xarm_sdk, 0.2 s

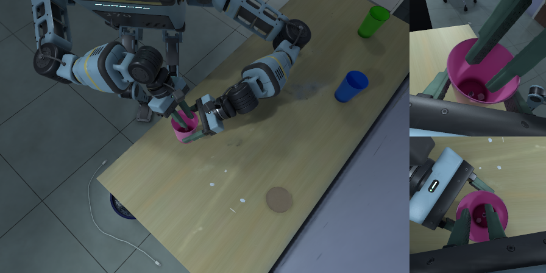R 516 227 924, 26 48 -84, 88 -48 0, 25. L 521 219 874, 26 -80 -54, -95 -31 0, 72. Camera 882 274 1656, -39 1 -92, -6 100 4
right.set_servo_cartesian([516.1, 226.8, 924.2, 180.0, -33.2, 61.5])
right.set_gripper_position(192)
left.set_servo_cartesian([521.3, 219.3, 874.1, -179.5, -57.6, -72.5])
left.set_gripper_position(560)

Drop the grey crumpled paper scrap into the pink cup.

right.set_servo_cartesian([516.0, 226.8, 924.3, 180.0, -33.2, 61.4])
left.set_gripper_position(551)
